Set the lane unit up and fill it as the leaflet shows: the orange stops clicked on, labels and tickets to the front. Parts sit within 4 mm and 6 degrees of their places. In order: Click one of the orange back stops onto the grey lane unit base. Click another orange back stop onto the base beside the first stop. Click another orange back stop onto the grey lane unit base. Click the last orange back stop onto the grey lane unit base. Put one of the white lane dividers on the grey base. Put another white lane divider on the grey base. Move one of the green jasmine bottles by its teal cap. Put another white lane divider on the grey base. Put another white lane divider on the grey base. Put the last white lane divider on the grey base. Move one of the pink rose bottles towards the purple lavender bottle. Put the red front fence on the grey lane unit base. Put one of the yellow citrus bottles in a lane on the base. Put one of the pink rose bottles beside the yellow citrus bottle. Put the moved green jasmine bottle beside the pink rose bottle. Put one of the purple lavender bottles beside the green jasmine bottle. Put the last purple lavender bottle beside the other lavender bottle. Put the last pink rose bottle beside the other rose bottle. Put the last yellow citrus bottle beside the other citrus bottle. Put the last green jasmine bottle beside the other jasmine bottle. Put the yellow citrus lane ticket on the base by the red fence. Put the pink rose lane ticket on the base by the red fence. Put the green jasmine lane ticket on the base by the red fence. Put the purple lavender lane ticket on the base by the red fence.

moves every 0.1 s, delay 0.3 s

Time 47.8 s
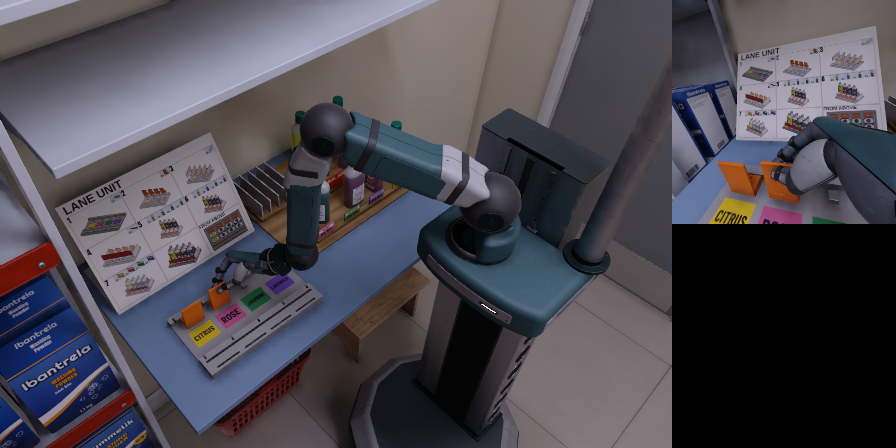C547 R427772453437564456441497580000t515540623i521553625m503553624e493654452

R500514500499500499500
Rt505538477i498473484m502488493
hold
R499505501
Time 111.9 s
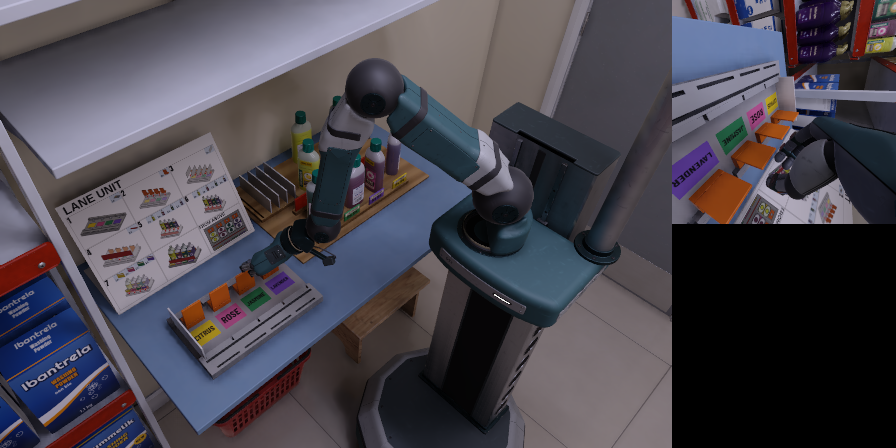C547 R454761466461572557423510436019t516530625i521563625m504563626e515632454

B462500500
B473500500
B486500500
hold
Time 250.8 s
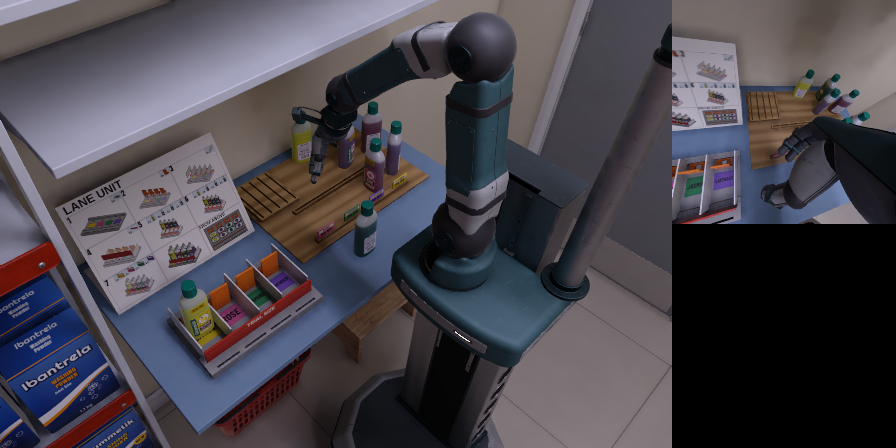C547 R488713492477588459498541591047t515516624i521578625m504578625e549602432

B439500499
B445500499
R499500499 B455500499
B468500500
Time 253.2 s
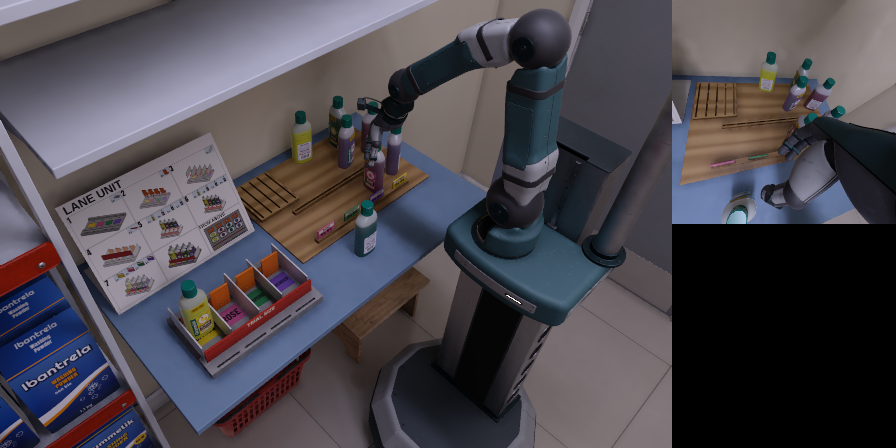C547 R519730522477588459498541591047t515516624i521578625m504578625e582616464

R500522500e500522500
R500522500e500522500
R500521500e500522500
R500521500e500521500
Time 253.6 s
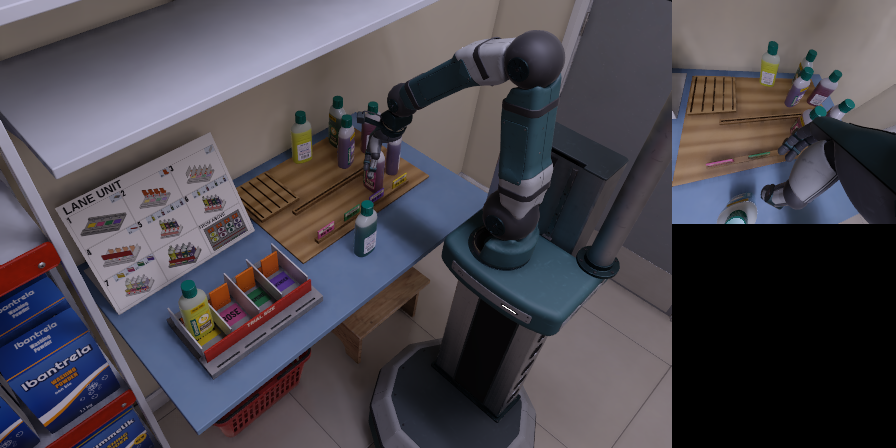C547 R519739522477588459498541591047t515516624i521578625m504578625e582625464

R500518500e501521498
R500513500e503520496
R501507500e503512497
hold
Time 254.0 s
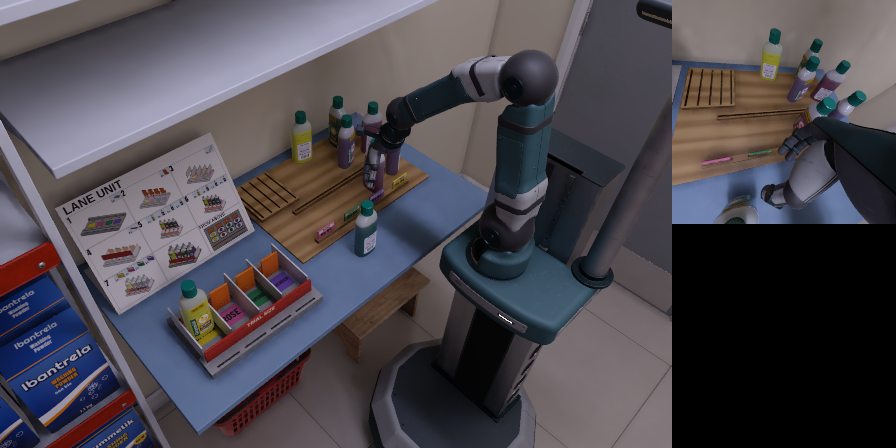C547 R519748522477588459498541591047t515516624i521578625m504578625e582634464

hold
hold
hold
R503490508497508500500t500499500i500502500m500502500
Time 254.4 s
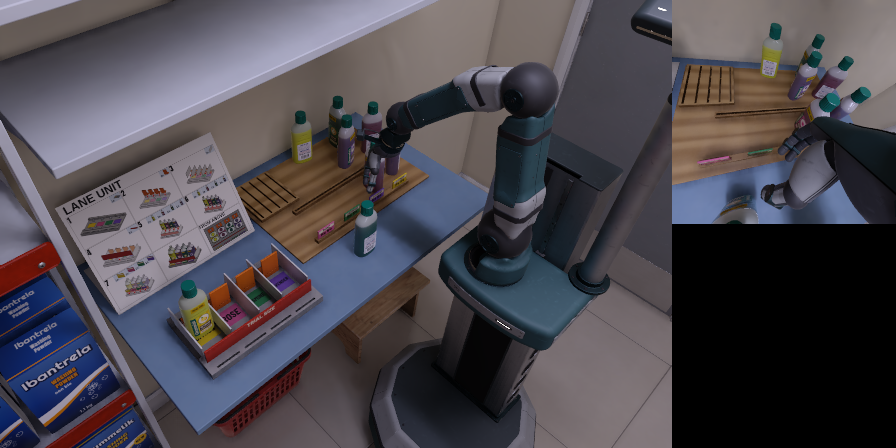C547 R520750522477588459498541591047t515516624i521578625m504578625e583640463

R506479519494517500500
R511471532491529500500
R514468542489537500500
R515471551490539501500
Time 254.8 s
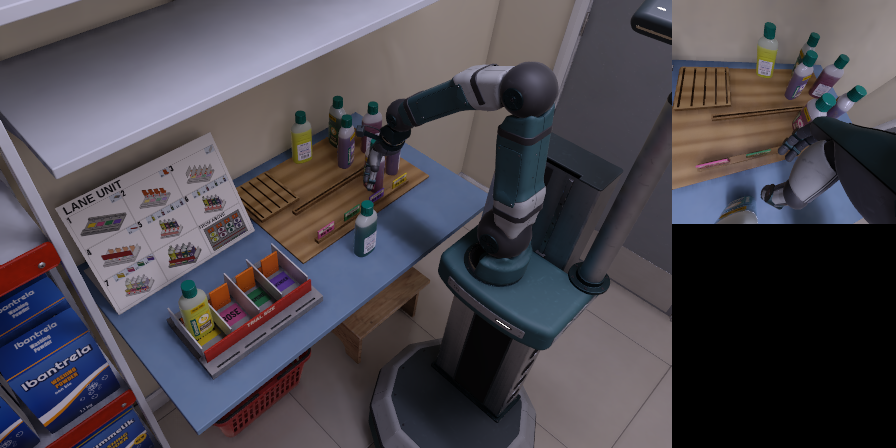C547 R520747524474587459505544590048t515515624i521578625m504578625e583639463

R515478556492538501500
R513493556490538499500
R510506552488537497500
R506514539489528496500
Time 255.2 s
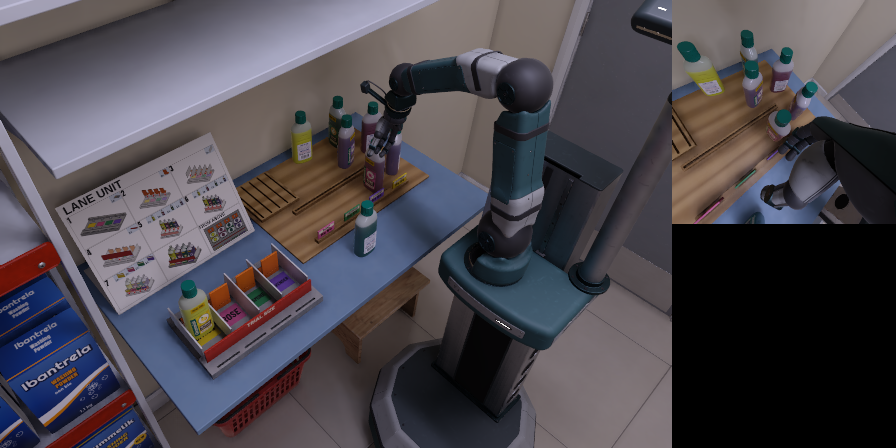C547 R524735542454582466546555570050t515515624i521579625m504579625e582640467

R503514524492518497500
R501509509496509498500
R500503502
hold
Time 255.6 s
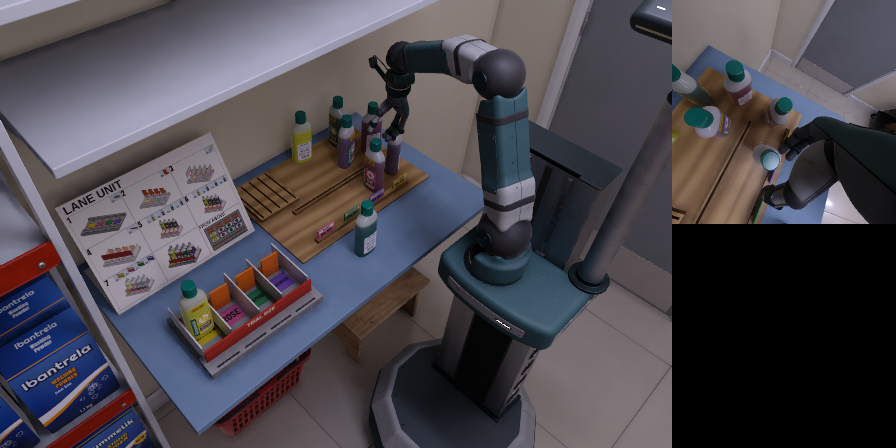C547 R528737561444580477572560534050t515515624i521579625m504579625e575645484

hold
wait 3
R500509500t500505500i500495500m500496500
R500518500
R500523500t500505500i500495500m500496500
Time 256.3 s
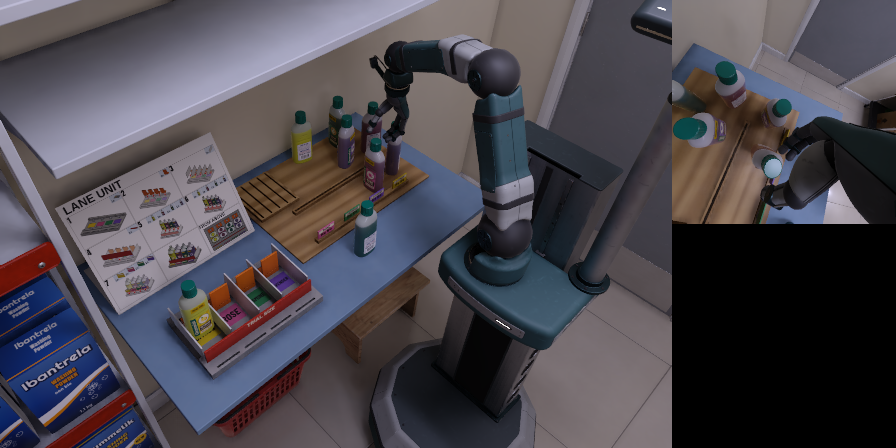C547 R528738562444580478575560529050t515515624i521579625m504579625e574647488

R500520500t500504500i500495500m500496500
R501512499t500504500i500495500m500496500
Rt500499500i500495500m500496500
R500502499i500495500m500496500
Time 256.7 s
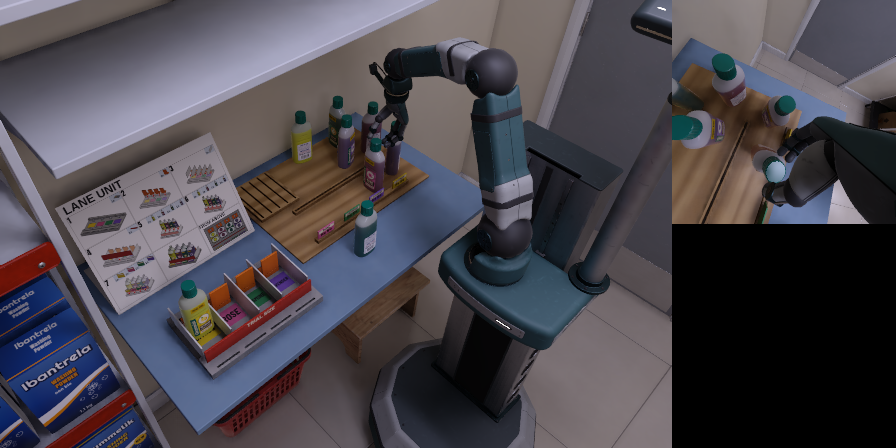C547 R528744563444580478575560529041t515519624i521575625m504576625e573648490

Ri500495500m500496500
Rt500501500i500495500m500496500
Ri500495500m500496500
Ri500495500m500496500
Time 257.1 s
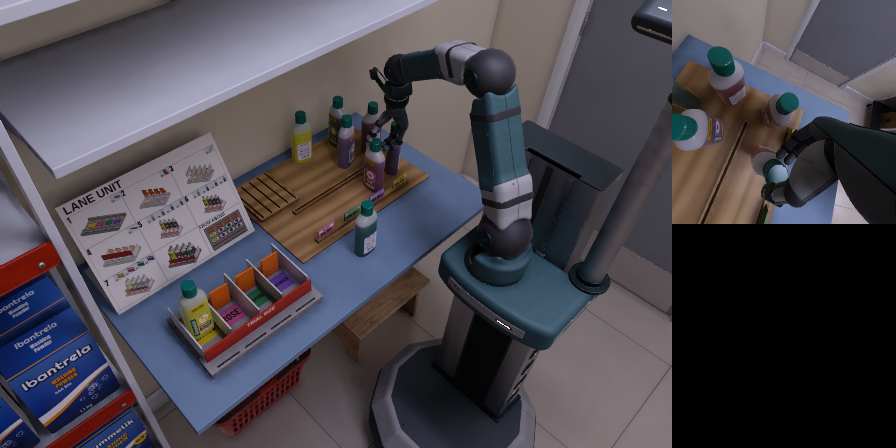C547 R528747562444580478574560529038t516517625i521569625m504571625e572648491

Ri499500500m500496501
Ri500501500m500496501
R499501500500497500500m500495500
R498501502500484500500m500494500
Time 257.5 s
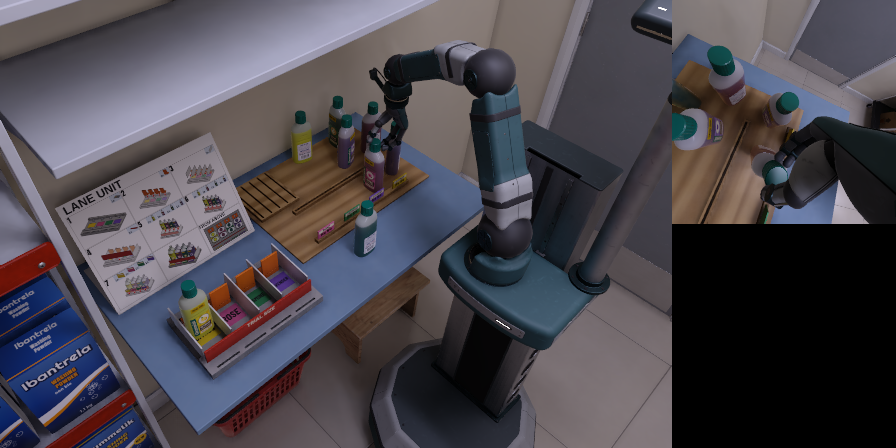C547 R528747562444580478574560529035t515515625i521564626m504566625e572648491

R497501504500469500500t500507499i500497499m500499499
R496501505500461500500t499512499i499494499m500499499
R496501504500463500500
R498501502500476500500t498510499
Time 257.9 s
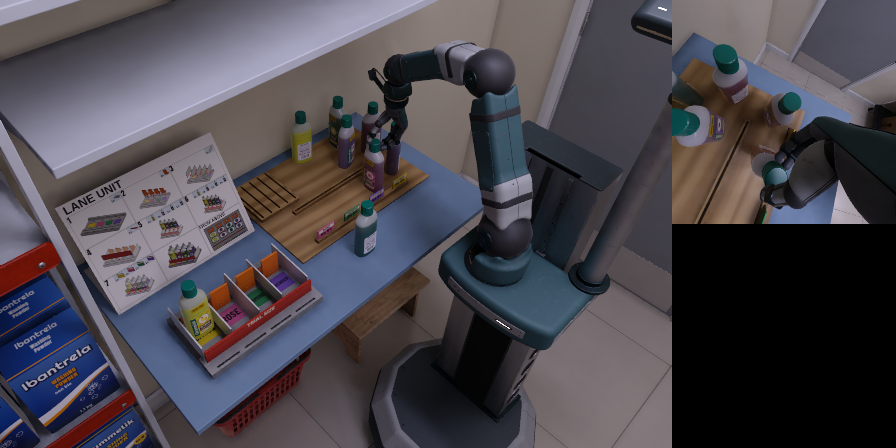C547 R528747562446580474572560535034t516514625i521565626m504562626e572649491

R499501500500490500500t498511499i500497499m500497499
Rm500497498
hold
Rt498508499i500499500m500497499
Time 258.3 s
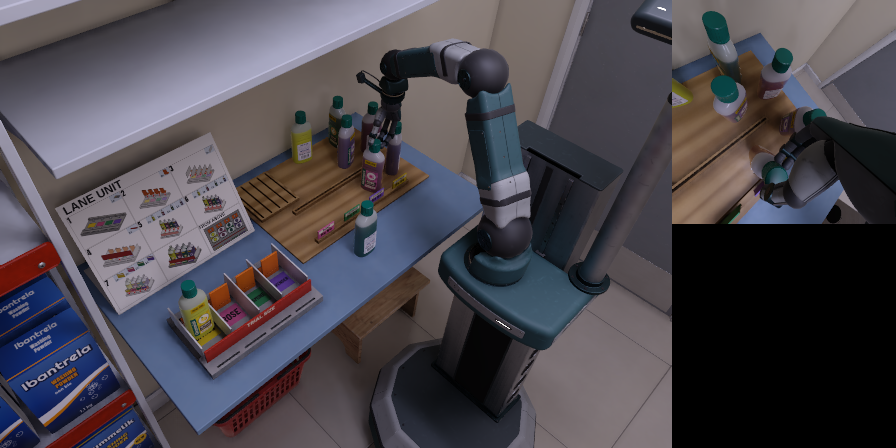C547 R527747563464580452549560563032t517515625i521562625m504563626e570651495

Rt500503500m500499500
R501502500t500499500i500501500m500502501
Rt500497500i500504500m500504501
Rt500496499i500506500m500507500
Rt499491499i500518500m500518499
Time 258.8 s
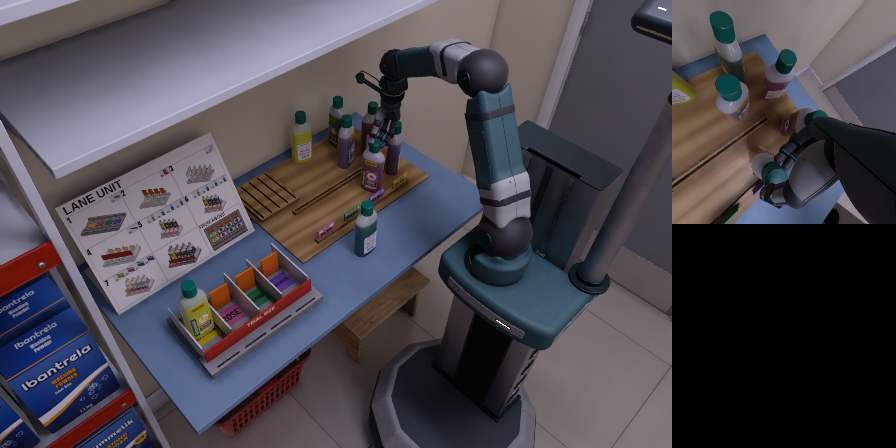C547 R527747563464580452547560564032t516515625i521561625m504562625e570651495

Rt498493499m500515499
Rt498496500
Rt499504500
Rt500508500
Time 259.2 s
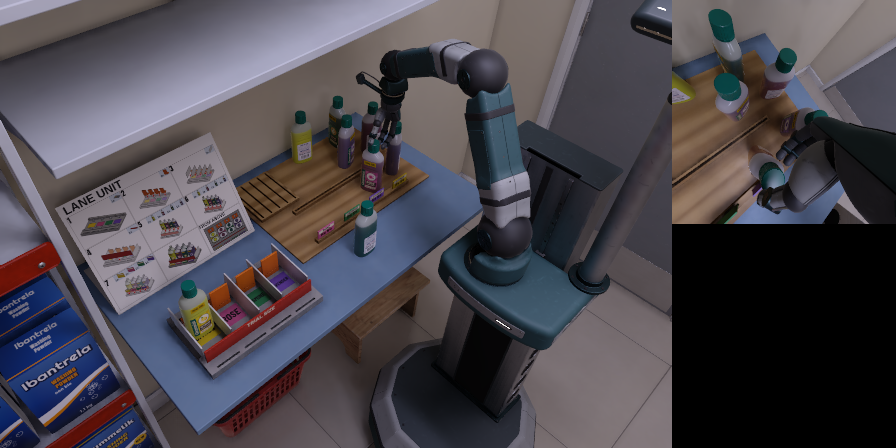C547 R527748563464580451547560564051t516507624i521573625m504574626e570651495

hold
Rt500505500
R500498500
R500488500501499500500
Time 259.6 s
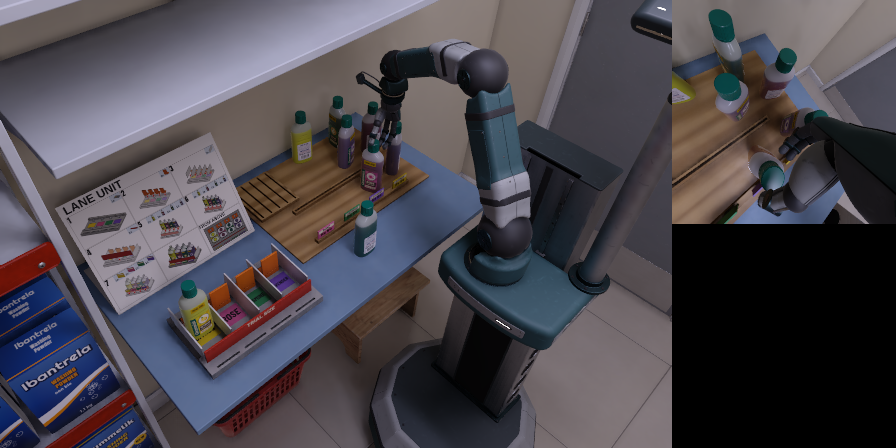C547 R527748563464580451547560564056t515510624i521580625m504581625e570651495

R500477499503497501500
R502475497510486504500
R503479496518474506500
R501483495520464504500
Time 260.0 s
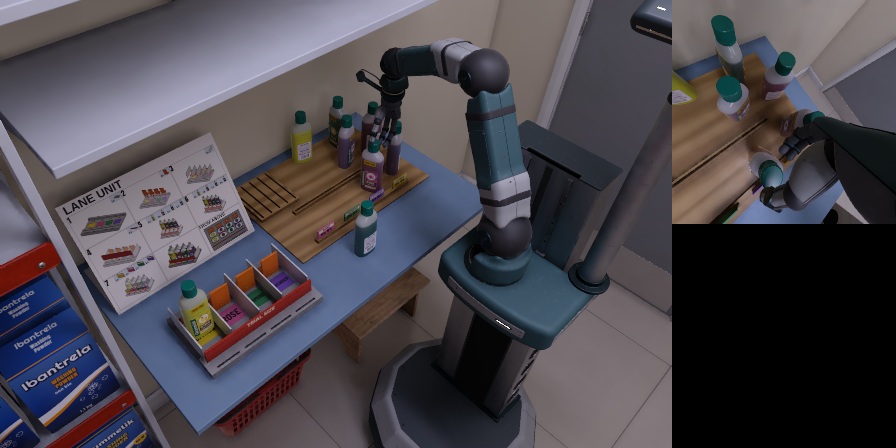C547 R527744563465580452546560565053t515513624i521580625m504581625e571651494

R496486495518460500500
R492491495519460497500
R490495495522462497500
R491499494524466498500
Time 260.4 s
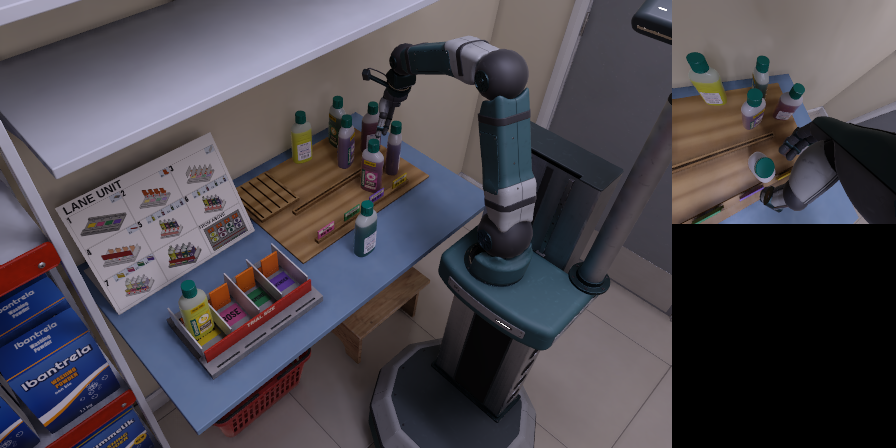C547 R528736562477589460512543589052t515513624i521580625m504581625e576645484

R492504495524471498500
R494508496520479498500
R496509498513487499500
R497506499507494500500
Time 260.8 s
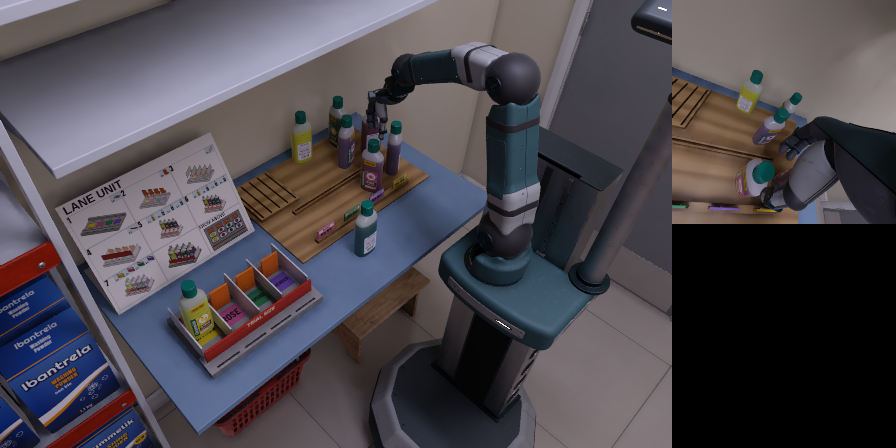C547 R525735561497599484465514593052t515513624i521580625m504581625e579642475

R498503499502498500500
hold
hold
hold
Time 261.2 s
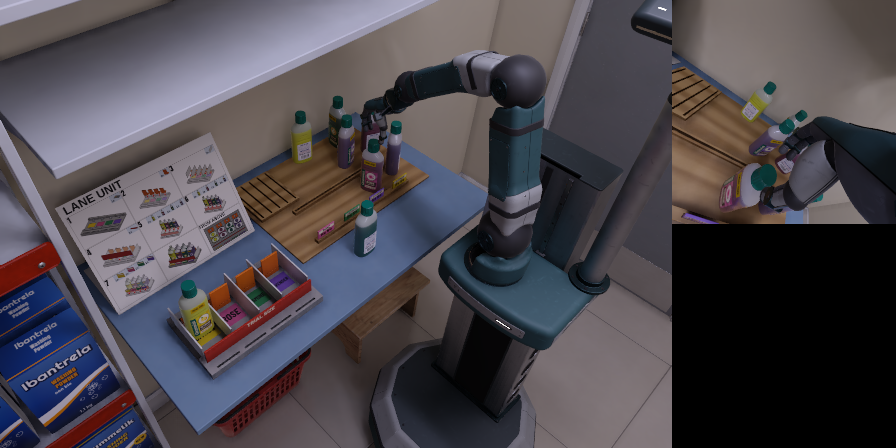C547 R524738561500600501450499586052t515513624i521580625m504581625e580641472

hold
hold
hold
hold
R500500501
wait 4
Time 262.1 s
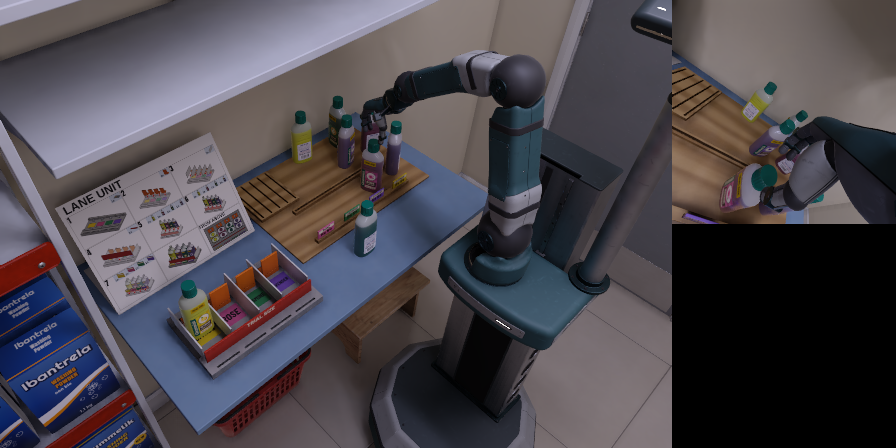C547 R524738561500600500450500586052t515513624i521580625m504581625e580641472

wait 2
R501510499t500505500i500495500m500495500
R501519499
R500524499i500495500m500495500
R500521500t500504500i500495500m500495500
R500513500i500496500m500495500
Rt500504500i500496500m500495500
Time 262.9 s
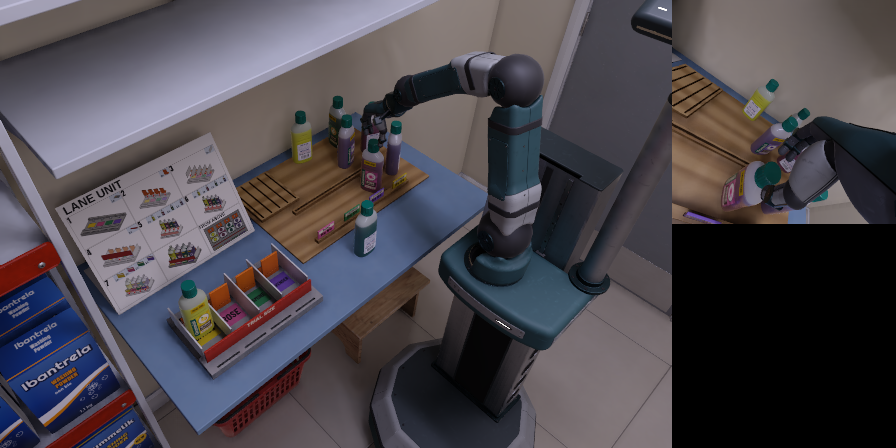C547 R524742561500600500450500587046t515516624i521577625m504577625e579641473

Rt500504500i500496500m500495500
Rt500504500i500496500m500495500
Rt500504500i500496500m500495500
Rt500504500i500496500m500495500
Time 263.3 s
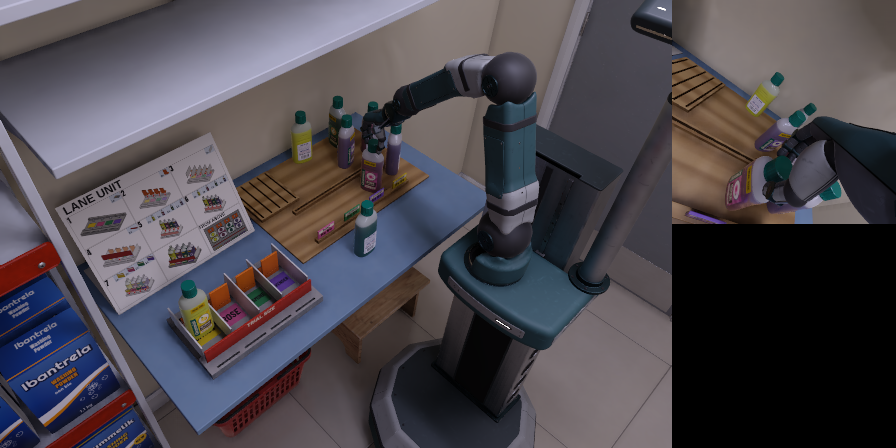C547 R524748561500600500450500587037t515520624i521572625m504571625e577642476

Rt500504500i500496500m500495500
Rt500501500i501500500m500499500
Rt500507499i500496499m500498499
Rt501514497i500493498m500497498
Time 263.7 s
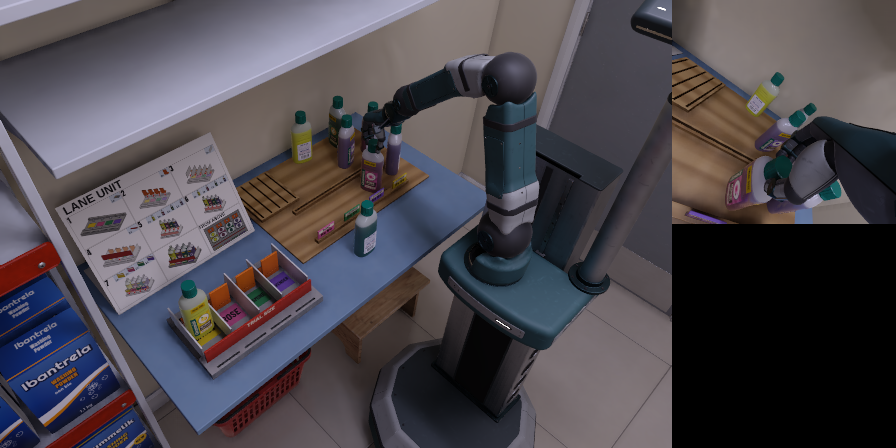C547 R524748561500600500450500586028t516524624i521568625m504566625e577642476

Rt501517495i499490497m500495497
hold
R500500500t501517496i499489497m501493498
R500498500
R500489500
R499479499m500493498
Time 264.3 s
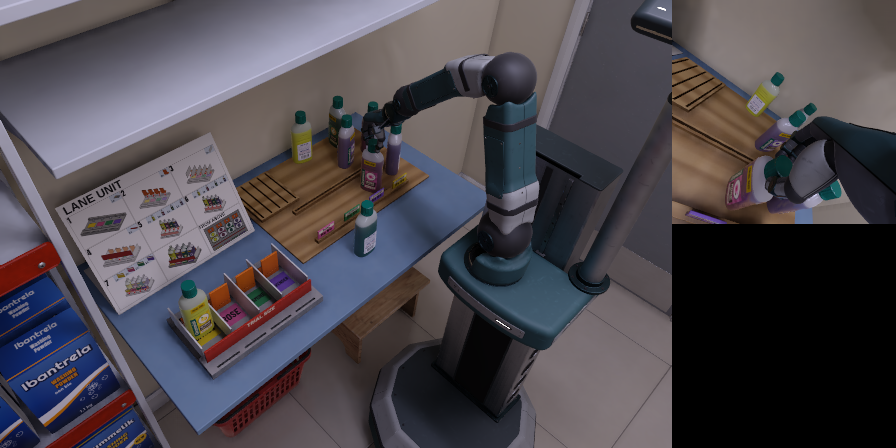C547 R524748561500600500450500586025t516526624i521566625m504565625e577642476

R491474492500497500500
R481475484500494500500
R470481475500491500500
R463487468500489500500
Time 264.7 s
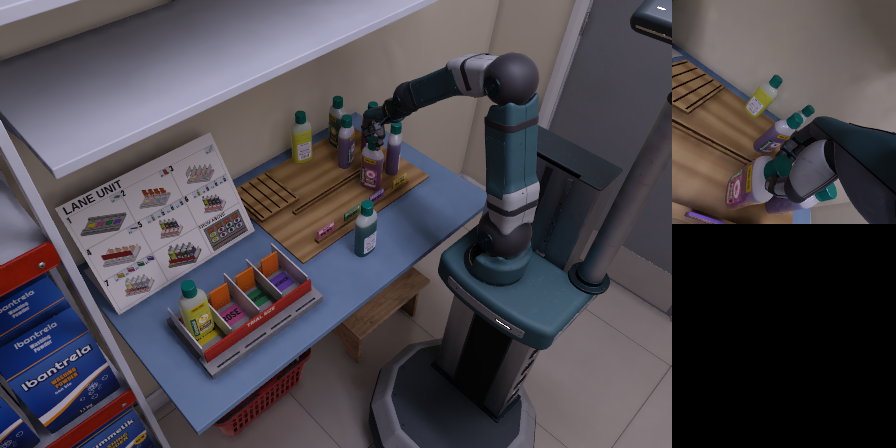C547 R524744560500600500450500586025t516526625i521566625m504565625e579642474

R459492463500487500500
R458496462500487500500
R458498463500488500500
R460499466500489501500
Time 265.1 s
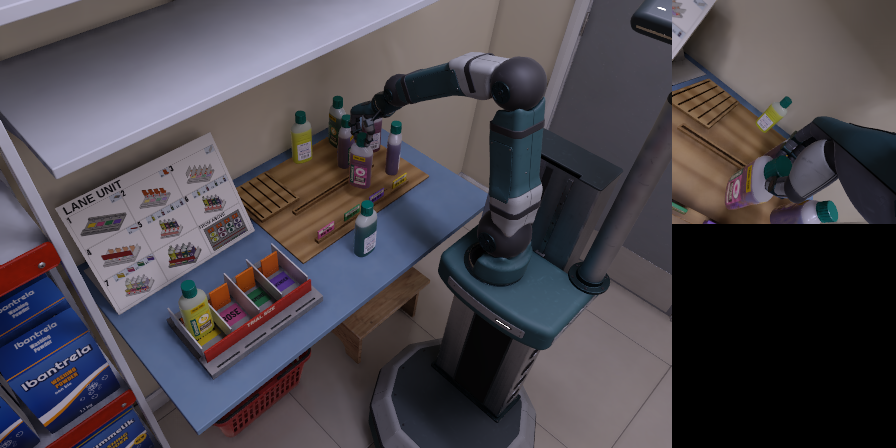C547 R514736552500600500440500580024t516526625i521566625m504565626e580640469

R465498471500491501500
R472497476499492500500
R483498485
hold
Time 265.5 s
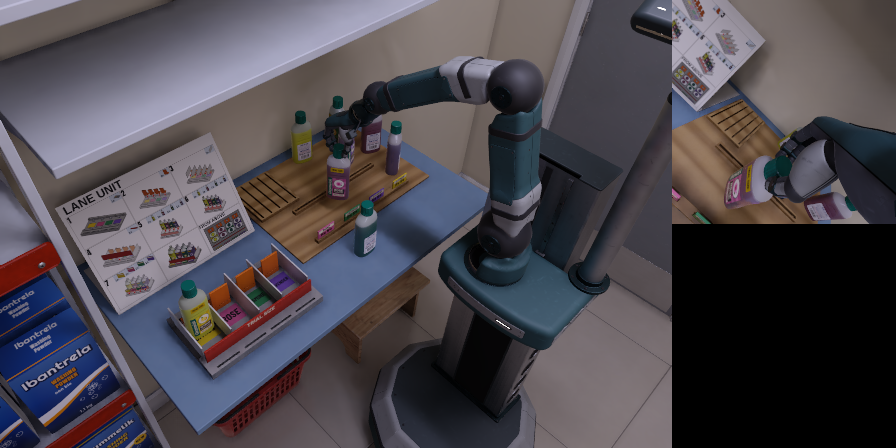C547 R498735538500600501427500568024t516526625i521566625m504565626e578640467

R498499498500500501500
hold
hold
hold
